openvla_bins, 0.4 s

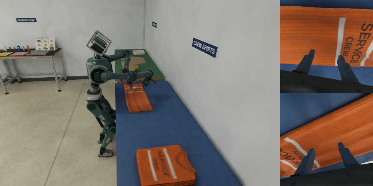R 47 -44 1865, -33 83 45, -2 47 -88, 56. L -96 -75 1916, 31 83 46, 4 -50 87, 56. Base. Camera 1756, 1 -88 -47

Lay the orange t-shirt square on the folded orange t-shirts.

118 119 153 129 92 119 130 112 147 101 124 100 104 129 128 128 128
